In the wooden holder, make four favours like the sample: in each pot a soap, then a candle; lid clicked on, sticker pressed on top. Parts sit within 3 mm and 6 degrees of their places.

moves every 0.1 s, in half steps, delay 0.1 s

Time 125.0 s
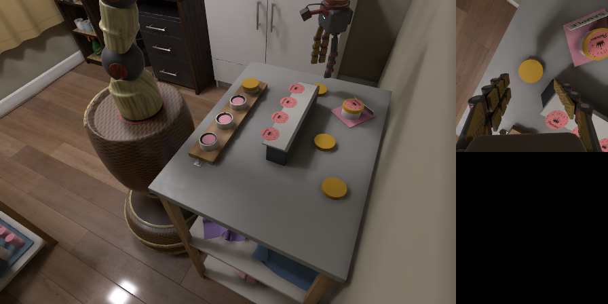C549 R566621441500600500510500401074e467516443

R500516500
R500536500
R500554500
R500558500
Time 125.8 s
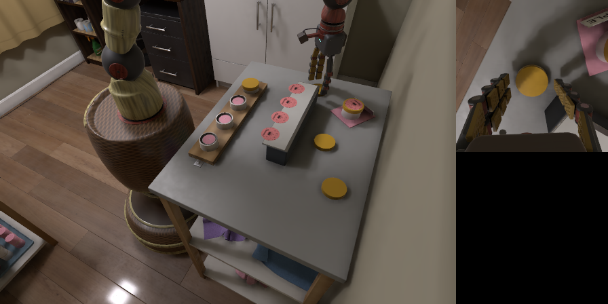C549 R566639442500600500511500401074e473521443

R498512498
hold
hold
R498496498500500500486
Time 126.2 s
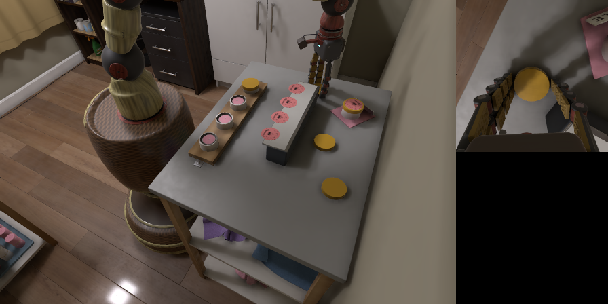C549 R566642442500600500511500401065e474522443

hold
hold
hold
hold
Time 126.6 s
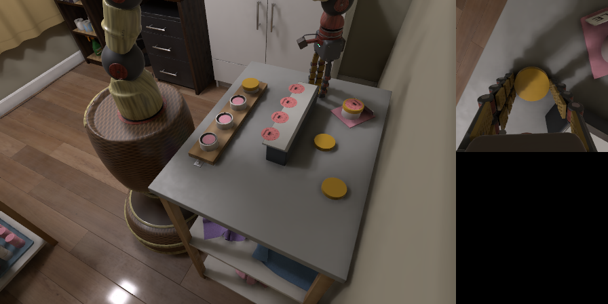C549 R566642442500600500511500401058e474523443

hold
R498496498500500498490
hold
hold
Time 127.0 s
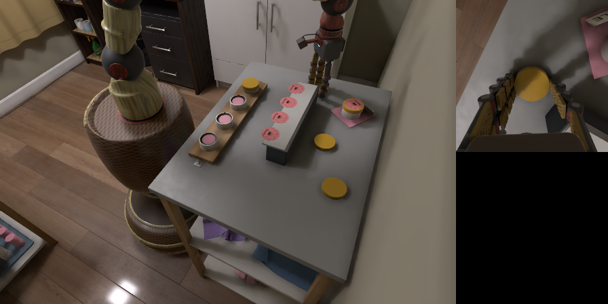C549 R566642442500600500511500401058e474522443

hold
hold
hold
R498478498
R498454498
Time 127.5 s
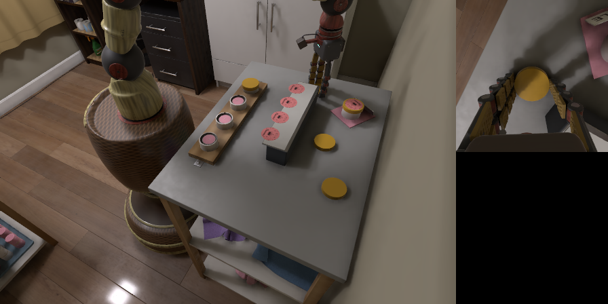C549 R566642442500600500511500401058e474522443

R498424498
R493410497502502502500
R474414489502508502500
R447436479500516500500
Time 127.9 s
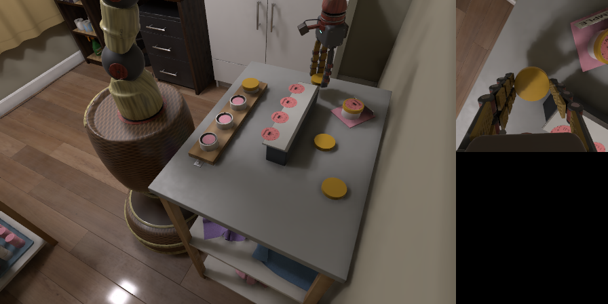C549 R566626441500600500510500400058e467516443

R421464470500522500500
R406484462500528502500
R399498459500530502500
R401500461500530502500
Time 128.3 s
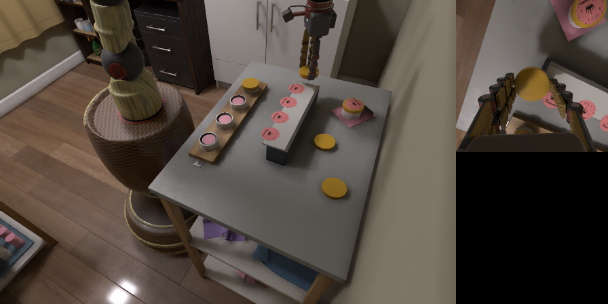C549 R551620436501600501495501400058e455510442

R400498461500528502500
R400498461498528502500
R400496461498530502500
R401500461500530502500
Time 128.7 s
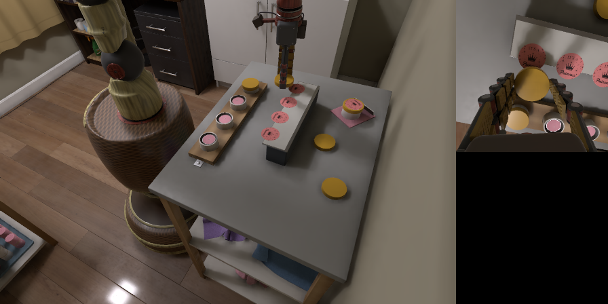C549 R528620427501600500472500404058e433503441

R412512463500526502500
R423522469500522502500
R445522477498516502500
R465516486498510502500
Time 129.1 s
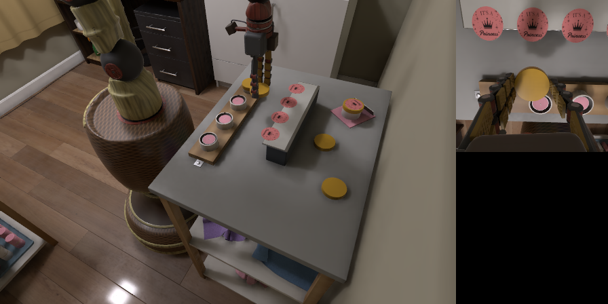C549 R512623421501600501456501410058e424502441

R485506495
R494500499500502500500
hold
hold
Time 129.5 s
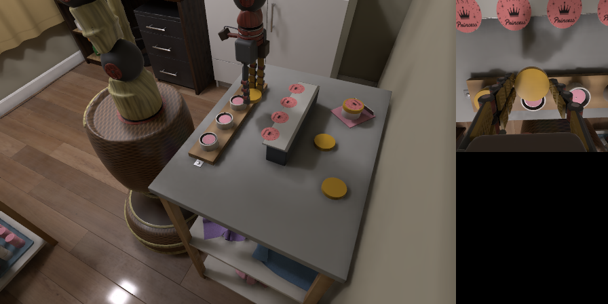C549 R508625419500600500452500412058e421502441

R485502505
R470506514
R459510522
R455510522
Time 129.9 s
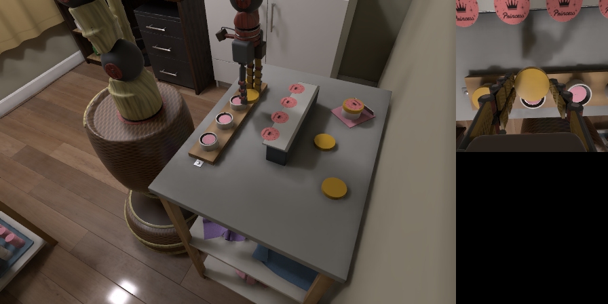C549 R504627421500600500452500413058e417502442

R463510519
R472508513
R485510507
R494514501
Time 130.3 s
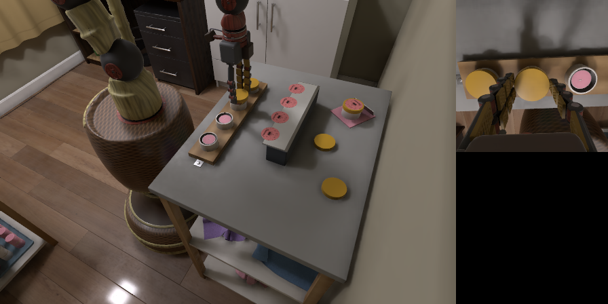C549 R497629425500600500452500412058e413502444

R498516498
R498516498
R498514498
R496512501
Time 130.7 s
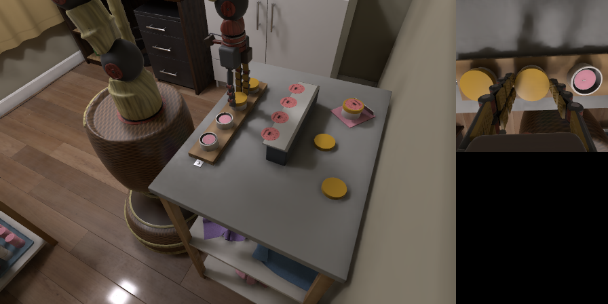C549 R497633425500600500452500412058e415502443

R496510501
R496516501
R494522501
R494524501
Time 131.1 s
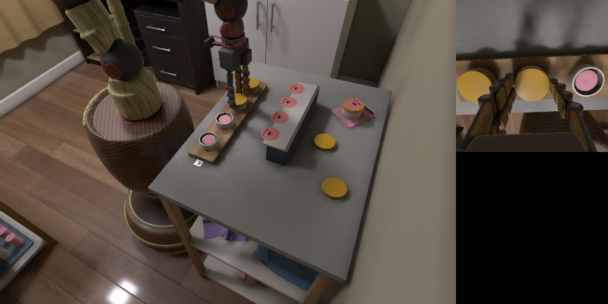C549 R497634425501600500452500412058e415503443

R492522501
R492518501
hold
hold
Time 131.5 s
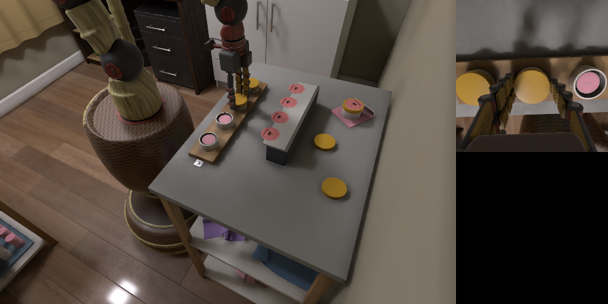C549 R497635425501600500452500412058e416503443

R494502501
R496490501500500502511
R498488500
hold
hold
